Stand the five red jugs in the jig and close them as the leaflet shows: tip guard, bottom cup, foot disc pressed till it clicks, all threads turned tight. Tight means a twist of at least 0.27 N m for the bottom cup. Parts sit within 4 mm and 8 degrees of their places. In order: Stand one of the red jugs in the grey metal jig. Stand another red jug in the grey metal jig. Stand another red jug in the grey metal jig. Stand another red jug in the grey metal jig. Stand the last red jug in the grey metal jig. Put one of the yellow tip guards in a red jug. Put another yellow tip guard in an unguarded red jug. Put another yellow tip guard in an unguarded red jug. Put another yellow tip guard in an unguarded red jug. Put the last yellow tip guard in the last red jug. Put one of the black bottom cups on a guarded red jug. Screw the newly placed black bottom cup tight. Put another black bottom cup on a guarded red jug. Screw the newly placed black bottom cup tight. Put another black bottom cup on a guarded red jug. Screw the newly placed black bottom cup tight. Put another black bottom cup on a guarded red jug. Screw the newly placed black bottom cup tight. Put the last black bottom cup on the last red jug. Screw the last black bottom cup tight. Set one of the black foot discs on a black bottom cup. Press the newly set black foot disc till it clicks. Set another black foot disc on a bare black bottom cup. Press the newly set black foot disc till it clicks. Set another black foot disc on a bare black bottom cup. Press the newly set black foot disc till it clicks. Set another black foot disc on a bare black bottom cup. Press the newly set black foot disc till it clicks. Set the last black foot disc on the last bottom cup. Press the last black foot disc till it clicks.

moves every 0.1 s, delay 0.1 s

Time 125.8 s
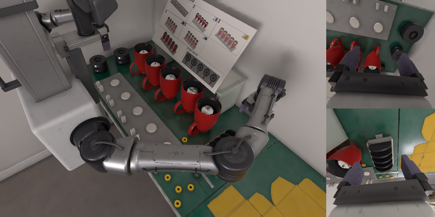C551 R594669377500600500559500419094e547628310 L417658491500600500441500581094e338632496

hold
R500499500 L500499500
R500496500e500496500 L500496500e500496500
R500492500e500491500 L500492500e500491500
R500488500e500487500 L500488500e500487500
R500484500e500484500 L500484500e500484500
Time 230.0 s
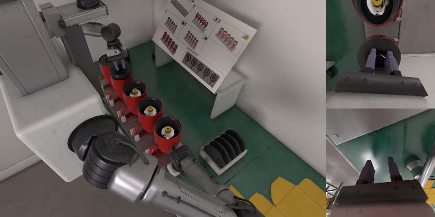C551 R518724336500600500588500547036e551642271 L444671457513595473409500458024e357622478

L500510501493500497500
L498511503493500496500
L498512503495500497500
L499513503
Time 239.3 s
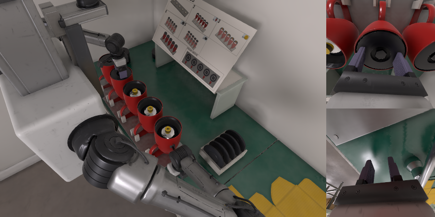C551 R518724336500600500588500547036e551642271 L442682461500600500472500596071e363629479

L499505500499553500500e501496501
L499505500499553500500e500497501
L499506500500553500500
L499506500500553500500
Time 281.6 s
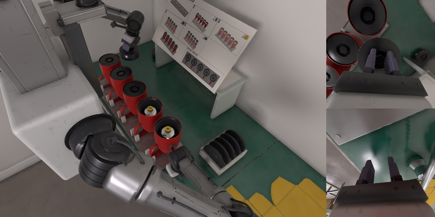C551 R515724335500600500590500543036e543642267 L451663494464592516541500591024e390602494

B498532451
B498537443
B496542436
B492546430
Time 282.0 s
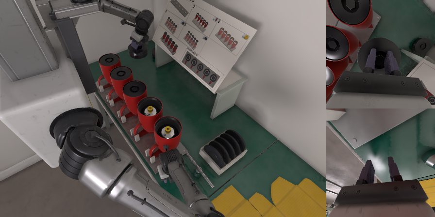C551 R504724332500600500596500528036e520642261 L465663499466592521555500584024e406602510

B489549426
B487552422
B483553419
B479553418
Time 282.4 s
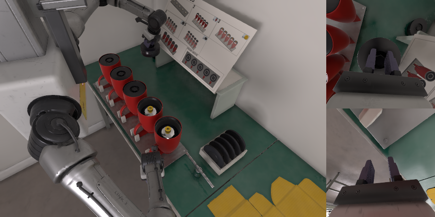C551 R486724331500600500600500509036e492642258 L480663502471592528570501572024e422602522

B475552417
B473549418
B471547419
B469543423
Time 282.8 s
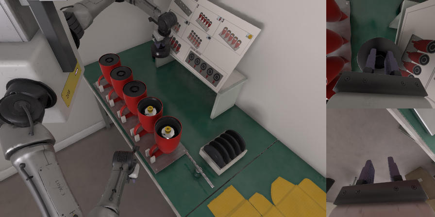C551 R459724332500600500599500485036e448642260 L495663499478592534585501552024e443602533

B468538427
B470533432
B472529438
L505500501500501498500 B474524445
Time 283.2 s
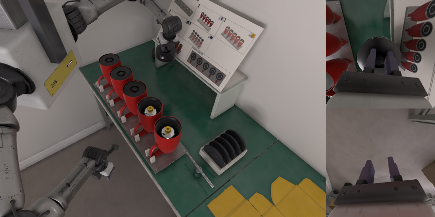C551 R429724336500600500592500461036e396642270 L504663490486591538595502531025e464602535

B476518453
B480514461
B485511470
B490507479
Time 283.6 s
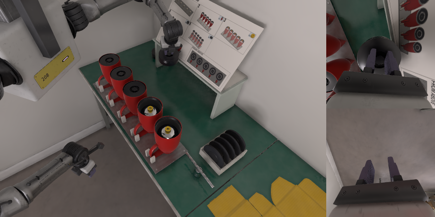C551 R411724339500600500586500450036e372642277 L506663482493592539599500517025e471602532

B495503489
hold
hold
hold
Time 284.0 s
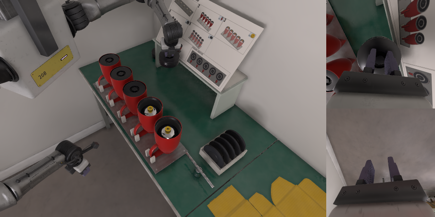C551 R408724340500600500585500447036e369642278 L507663480494592540599500514025e473602531

hold
hold
hold
L500500500
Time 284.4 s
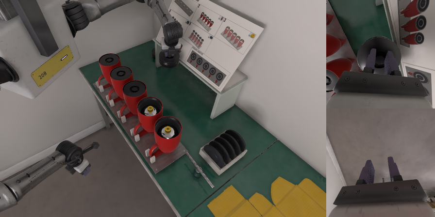C551 R408724340500600500585500447036e369642278 L507663480494592540599500514025e473602531

hold
hold
L498500493
L495500483499499500500
L491500468499498499500
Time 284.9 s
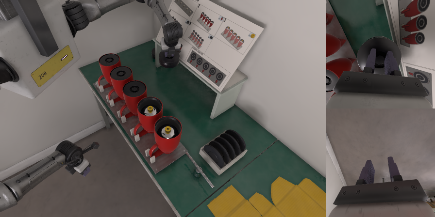C551 R408724340500600500585500447036e369642278 L507663479494592540599500514025e473602531

L487501455498497499500
L484502446497497500500e523497462
L483502442497497500500e523496458
L482502442498496499500e522497454
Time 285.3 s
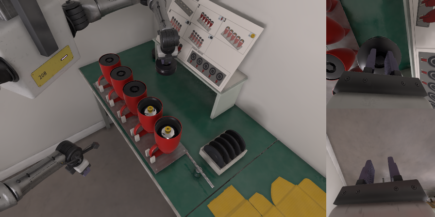C551 R408724340500600500585500447036e369642278 L501663458493593536598500519025e483600515

L482502441497496499500e520501451
L483502441497496500500e517501452
L483503441497496500500e514501450
L484503441497496499500
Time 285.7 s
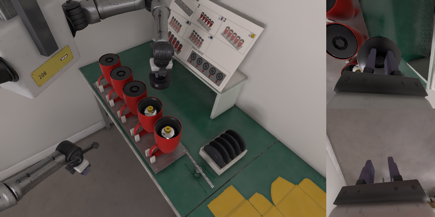C551 R408724340500600500585500447036e369642278 L495664436492594533597500524025e489600499

L484503441497497499500
L484503444497497500500
L485504450498497500500
L489503464498497500500
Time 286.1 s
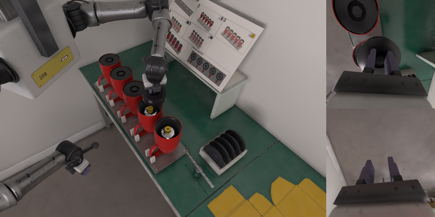C551 R408724340500600500585500447036e368642278 L488666411491595530596500529025e493602477

L493502477e499499478
L498500490e499496489
Le500499498
hold
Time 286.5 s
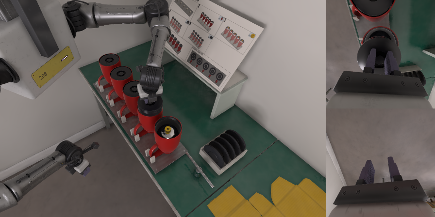C551 R408724340500600500585500447036e368643278 L484666400491596528595500531025e493603466

hold
hold
L500500500
L500500501
L499501503
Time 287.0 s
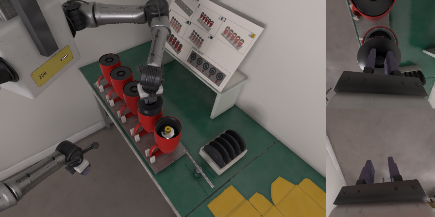C551 R408724340500600500585500447036e369642278 L485666400491596528595500531025e493603467

L498503507
L497504511
L496506512
L497508510
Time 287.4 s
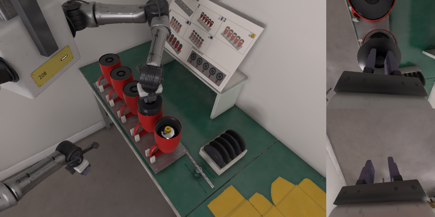C551 R408724340500600500585500447036e369642278 L484668404491596528595500531025e493604470

L498509507
L498509505501500500500
L499509503503500501500
L500509501505500502500
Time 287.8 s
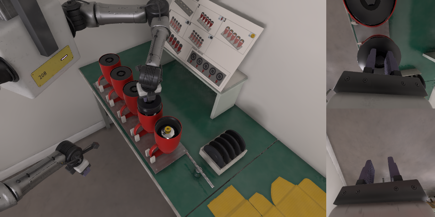C551 R408724340500600500585500447036e369642278 L483671407491595529595500531025e494606471

L500512499506500502500
L500514498507500501500
L500514498506500501500
L501512498
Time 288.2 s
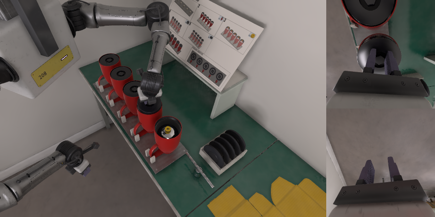C551 R408724340500600500585500447036e369642278 L483675406488593536595500531025e493608467

L500512500
L499510501
L499506501501500500510
L500503501501500501503
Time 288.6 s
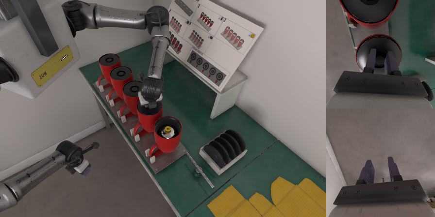C551 R408724340500600500585500447036e369642278 L483679405488592538595500531025e493611465

hold
hold
hold
hold
hold
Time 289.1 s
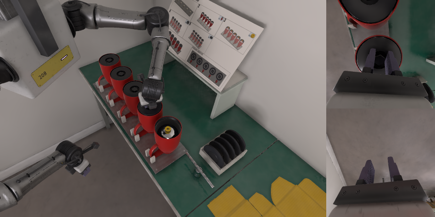C551 R408724340500600500585500447036e369642278 L483680405487591539595500531027e493611464

L499498500
L499496500
L500494500
L501492499
L501494498496496497540
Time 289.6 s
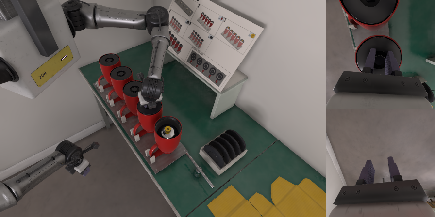C551 R408724340500600500585500447036e369642278 L483679405487591539595500531027e493611464

L501499497491490493540e502493514
L502502497486484490540
L502502496483481489540
L502503495482480490540
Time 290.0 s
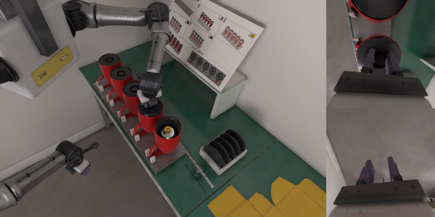C551 R408724340500600500585500447036e369642278 L483678404492597523588496547031e494609469

L503504494482481492539
L502505495486486494500
L500505498
L500506500
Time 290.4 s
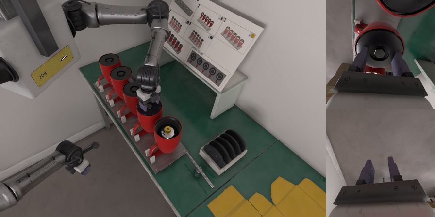C551 R408724340500600500585500447036e369642278 L484680402500600500574500567071e493611480

L500506500500500500500
L500505500500505500500
L499504502501516500500
L499504502501529500500
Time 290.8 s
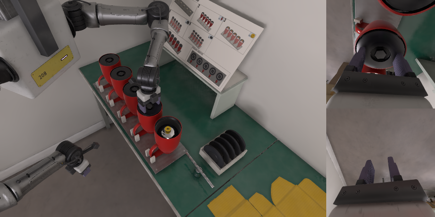C551 R408724340500600500585500447036e369642278 L484681402500600499578500563071e493612480

L500504502501542500500e500498497
L500505502501550500500e501494498
L500505502500553500500
L500504502501553500500
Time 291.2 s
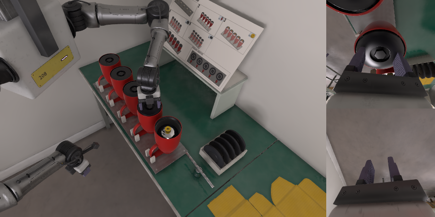C551 R408725340500600500585500447036e368643278 L484681402500600499600500496071e493610479

L500505502501553500500
L500504502500553500500e501496498
L500504502500553500500
L500505501501552500500
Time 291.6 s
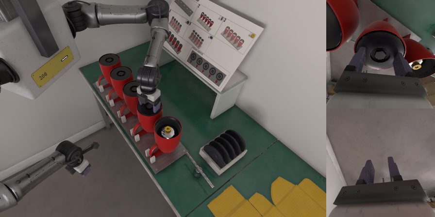C551 R408724340500600500585500447036e368643278 L484681402500600499576499434071e493609479

L500504501501552500500
L500504502500553500500e500498500
L500505502500553500500e500496499
L500505502501552500500
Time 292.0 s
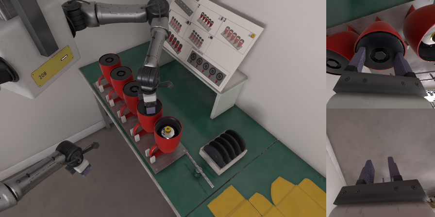C551 R408724340500600500585500447036e369642278 L484681402500600499509499400071e493608478

L500505502501552500500
L500505502501553500500
L500505502501553500500e500498497
L500505502501552500500e500498497
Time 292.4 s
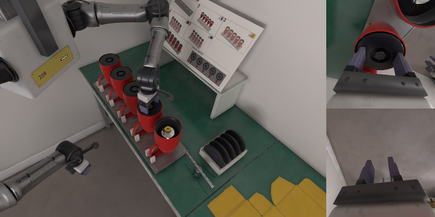C551 R408724340500600500585500447036e369642278 L484681401500600500437500422071e493607478

L500504503500552500500e500497500
L501504503500547500500
L501504502501537500500
L500504501501523500500
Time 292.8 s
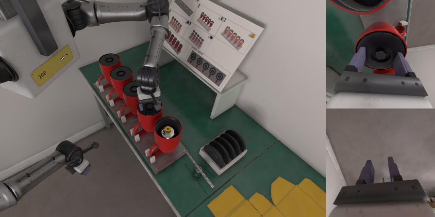C551 R408724340500600500585500447036e369642278 L484681402500600500401500487071e493605477

L500504501500511500500
hold
hold
L501500501
L501497501501498500500
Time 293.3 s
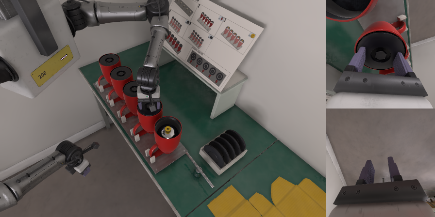C551 R408724340500600500585500447036e369642278 L484681402500600500400500496071e493605477

L500497501500487500500
L500498500500474500500
L500500500500460500500e500500501
L500500500500449500500
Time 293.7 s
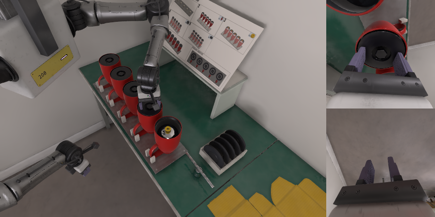C551 R408724340500600500585500447036e369642278 L484680402500600500403500477071e493605478

L499499500500445500500
L500499500500444500500e500502501
L500500500500444500500
L500501500500444500500e500501500
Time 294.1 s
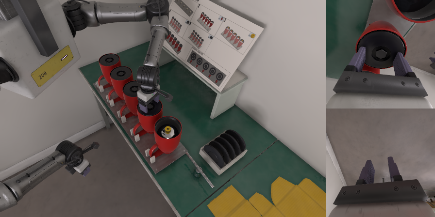C551 R408724340500600500585500447036e369642278 L484680402500600500456500410071e493606478

L500501500501444500500
L500500500501443500500
L500500500500443500500e500502502
L500500500500444499500
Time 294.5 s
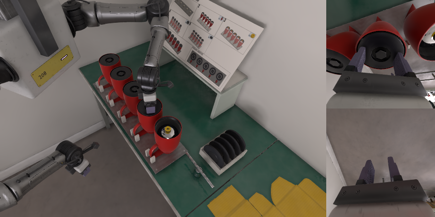C551 R408724340500600500585500447036e369642278 L484680402500600500527500404071e493607478

L500500500500444499500
L500500500500444500500e500504502
L500500500500444500500
L500500500500443500500e500502500
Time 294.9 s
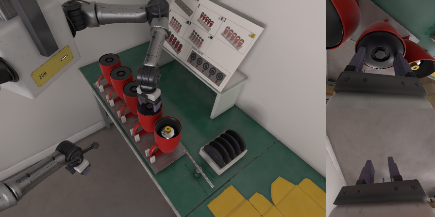C551 R408724340500600500585500447036e369642278 L484680402500600500593500464071e493609479

L500500500500444500500
L500500500500443500500
L500500500500444500500e500503501
L500501500500444500500
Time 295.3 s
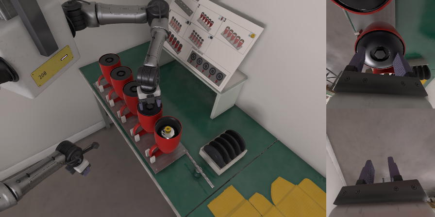C551 R408724340500600500585500447036e369642278 L484680402500600500589500545071e493610479

L500500500500443500500e500501501
L500500500500443500500
L500500500500444500500
L500501500500444500500
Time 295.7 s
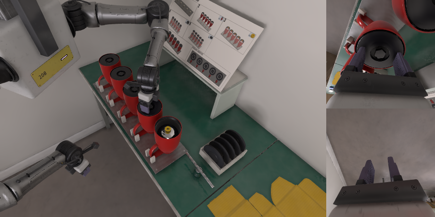C551 R408724340500600500585500447036e369642278 L484680402500600500536500593071e493611480

L500500500500444500500e500502501
L500500500500444500500
L500500500500444500500
L499500500500445500500
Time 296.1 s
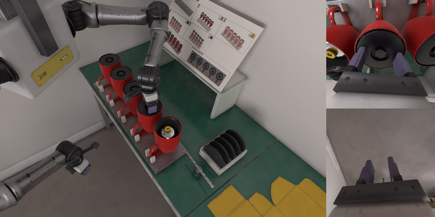C551 R408724340500600500585500447036e369642278 L484680402500600500447500585071e493614481

L499500500500454500500e500501501
L500500500500466500500
L501504500501481500500
L500507500501495500500
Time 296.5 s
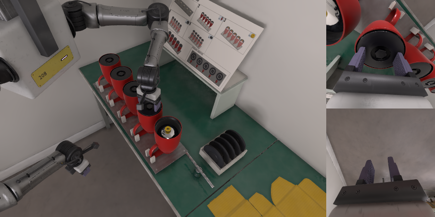C551 R408724340500600500585500447036e368642278 L484680402500600500410500543071e493614481

L499505500500508500500
L499505500500519500500
L499505500500534500500
L499505500500546500500e500498497
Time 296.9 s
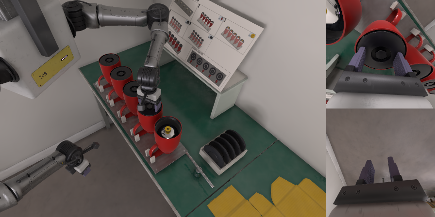C551 R408724340500600500585500447036e369642278 L484681402500600500416500553071e493615480

L499505500500552500500e500497497
L499505500500554500500e500497496
L499505501500554500500e500498497
L499505501500553500500e500498497
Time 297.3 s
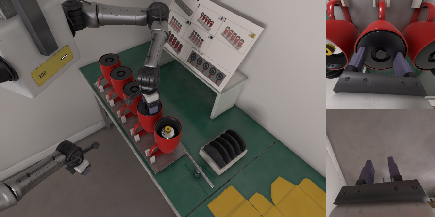C551 R408724340500600500585500447036e369642278 L484681402500600500465500594071e493613480

L499505501500553500500e501497498
L499505502500553500500e500498497
L499505502500553500500e500499499
L500505502500553500500e500498499
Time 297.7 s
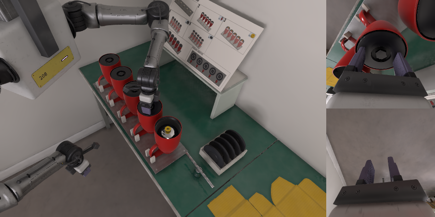C551 R408724340500600500585500447036e369642278 L484681402500600500548500588071e493611479

L500505502500554500500e500499499
L500505502500554500500e500499499
L500505502500553500500e500498498
L500505502501553500500
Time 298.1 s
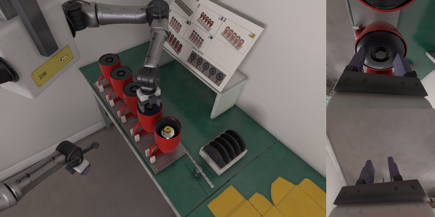C551 R408724340500600500585500447036e369642278 L484682402500600499593500538071e493610479

L500505502501553500500
L501505502500553500500
L501505502500553500500e501499499
L501505502500553500500e500495499
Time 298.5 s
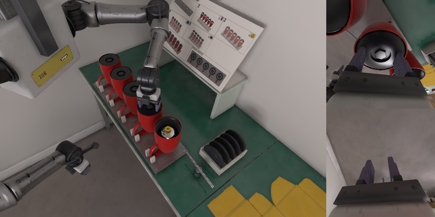C551 R408724340500600500585500447036e369642278 L484682402500600499593500463071e493609478

L501505502500553500500
L501505502500553500500
L501505502500553500500
L501505502500553500500e500497499
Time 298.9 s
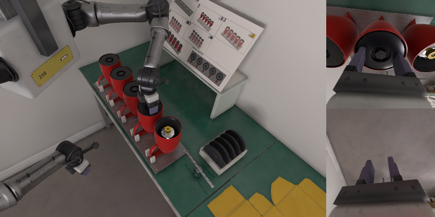C551 R408724340500600500585500447036e369642278 L484682402499600500541500409071e493607478

L501505502500553499500
L501505501500553499500
L501505501500553500500
L501505501500552500500e500499498
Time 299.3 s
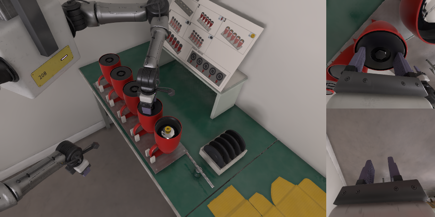C551 R408724340500600500585500447036e369642278 L484682402500600500458500409071e493606477

L501505501500548500500e500497498
L500506501500543500500
L500506501500535500500
L500507501500528499500
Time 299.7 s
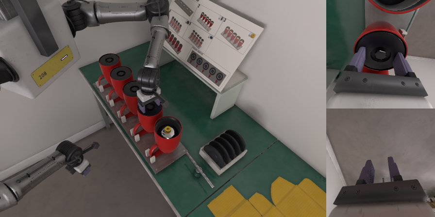C551 R408724340500600500585500447036e369642278 L484682402500600500411500455071e493605476

L500507501500521500500
L500507501500516500500
L499508502500513500500
L499508501500511500500
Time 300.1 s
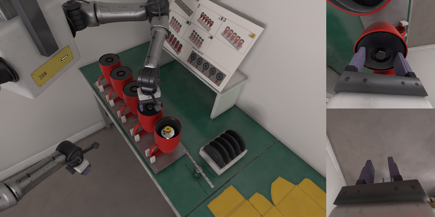C551 R408724340500600500585500447036e369642278 L484682402500600500402500480071e493605477

L499508501501510500500
L499508501501510500500
L499508502500509500500
L499508502500509500500
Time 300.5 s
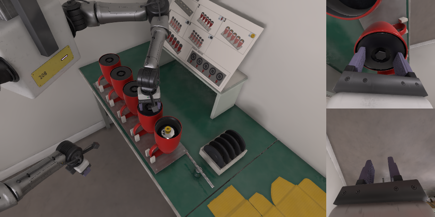C551 R408724340500600500585500447036e369642278 L484682402500600500400500490071e493605476

L499508502501509500500
L499508502501509500500e500501497
Le500499497
hold
